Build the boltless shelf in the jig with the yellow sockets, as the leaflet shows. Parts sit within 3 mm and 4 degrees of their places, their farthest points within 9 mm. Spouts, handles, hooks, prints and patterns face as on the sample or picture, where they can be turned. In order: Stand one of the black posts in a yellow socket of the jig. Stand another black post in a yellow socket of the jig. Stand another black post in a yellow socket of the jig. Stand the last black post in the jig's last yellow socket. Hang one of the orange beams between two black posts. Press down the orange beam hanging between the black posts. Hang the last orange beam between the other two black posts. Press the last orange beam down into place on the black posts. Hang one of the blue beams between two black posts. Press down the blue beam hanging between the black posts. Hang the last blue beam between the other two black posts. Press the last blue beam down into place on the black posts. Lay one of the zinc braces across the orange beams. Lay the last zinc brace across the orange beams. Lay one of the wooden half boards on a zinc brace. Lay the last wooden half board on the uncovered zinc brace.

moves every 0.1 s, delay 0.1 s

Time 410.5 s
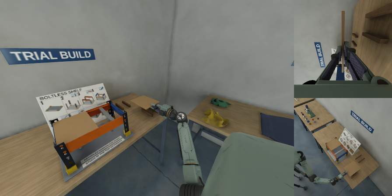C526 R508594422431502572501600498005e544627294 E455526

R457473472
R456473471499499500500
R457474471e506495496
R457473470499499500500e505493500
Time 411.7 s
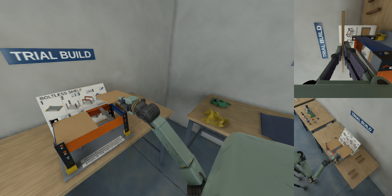C526 R454561384430509571505600492005e550613297 E455526

R482492460497500498500
R495503464496499498500
R506512470497499498500
R511519481497499499500
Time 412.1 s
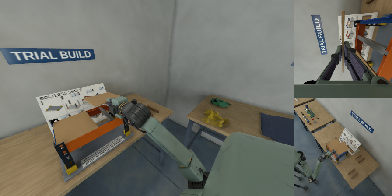C526 R448559369430515570508599487005e551610297 E455526

R510521489e507515480
R505518496e504512485
R502513499e501508491
Re499504497
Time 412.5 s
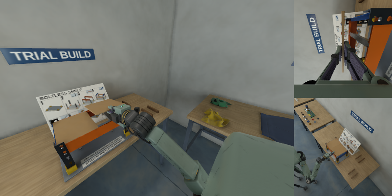C526 R451567364430517569509598485005e554616289 E455526

R501502500500500500500
hold
hold
R500504500
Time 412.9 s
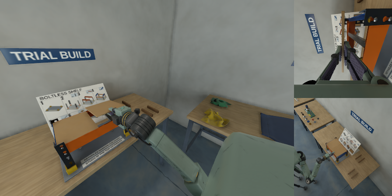C526 R452568364430518569509598484005e555616289 E455526

R499509501
R499512502
R498512503
R498510503500501500500
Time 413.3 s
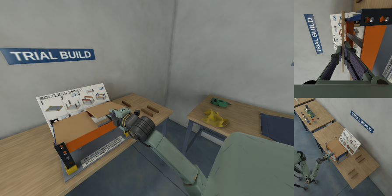C526 R451572364430518569509598484005e553621287 E455526

R497507504
R497504504501502499500
R498503503502502499500
R499503502503501498500
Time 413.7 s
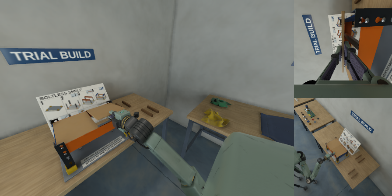C526 R450575366431518570510598484005e552622288 E455526

R501504501503500498500
hold
hold
hold
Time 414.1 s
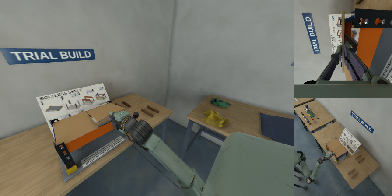C526 R450576366431518570512598488005e552623287 E455526

R500500501500501499524
hold
R500500500
hold
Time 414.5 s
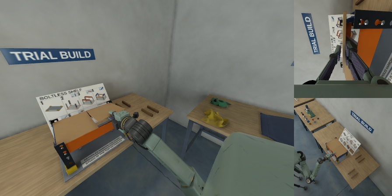C526 R450576366432518571513598487020e552622288 E455526

hold
hold
R500500500499500500500
R499500500496500496500
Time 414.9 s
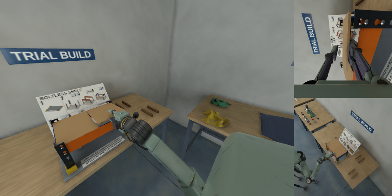C526 R450576366432518571513598487030e552622288 E455526

R499501501492500492500
R499501502488500488500
R499501502486500486500
R498500501485500485500
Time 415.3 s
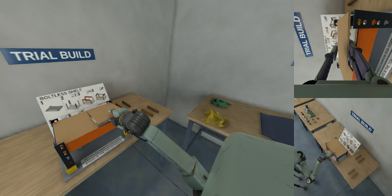C526 R449577367436539566527592472030e554606295 E455526

R498501501484501485500
R498501502484501485500
R499501502485500485500
R499501501486500486500
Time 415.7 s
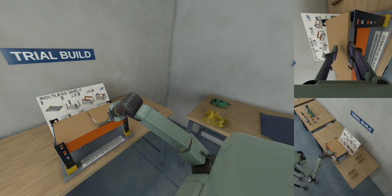C526 R449577367448565555545576453030e551586304 E455526

R500500500489500488500
R501498498493500493500
R503497497497500497500
R504498496
